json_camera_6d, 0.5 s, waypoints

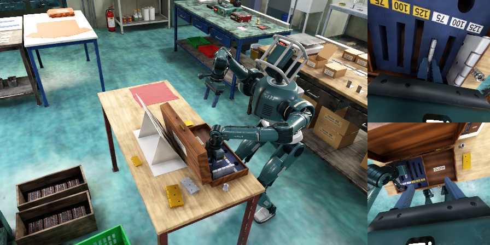R 136 -112 1433, -21 84 50, -43 -54 73, 76. L 155 216 1451, -3 81 59, 43 54 -73, 8. Base. Camera 1066, 2 -81 -58
{"right": {"position": [0.136, -0.112, 1.433], "rotation": [-0.880, 0.062, -0.471, -0.426, -0.539, 0.727], "gripper": 0.076}, "left": {"position": [0.155, 0.216, 1.451], "rotation": [0.905, -0.231, 0.359, 0.426, 0.539, -0.727], "gripper": 0.008}, "base": [0.000, 0.000, 0.000]}

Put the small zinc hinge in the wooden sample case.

{"right": {"position": [0.136, -0.112, 1.433], "rotation": [-0.880, 0.062, -0.471, -0.427, -0.539, 0.726], "gripper": 0.076}, "left": {"position": [0.157, 0.189, 1.430], "rotation": [0.908, -0.225, 0.352, 0.417, 0.541, -0.730], "gripper": 0.023}, "base": [0.000, 0.000, 0.000]}
